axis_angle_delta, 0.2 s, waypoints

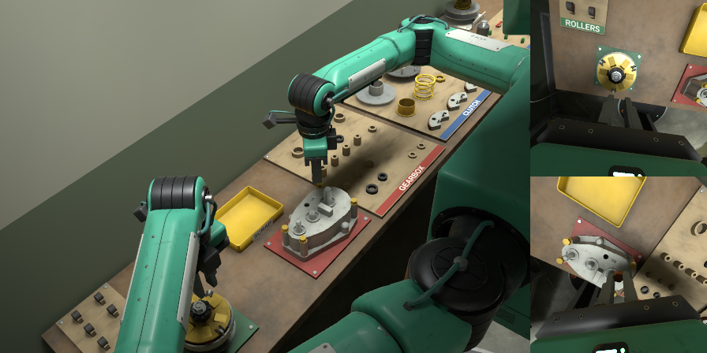R 482 -15 130, -1 -1 -100, 64 -77 0, 16. L 439 360 175, 0 0 -100, -1 -100 0, 19. Base. Camera -32 628 880, 54 -51 -67, -75 -66 -10

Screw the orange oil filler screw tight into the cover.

right position: 0.2 3.7 -3.6; rotation: 0.04 -0.03 1.00 16.2; gripper: 0.7
left position: -0.1 -0.1 0.0; rotation: 0.32 -0.21 -0.92 0.8
base: -0.1 0.0 0.0
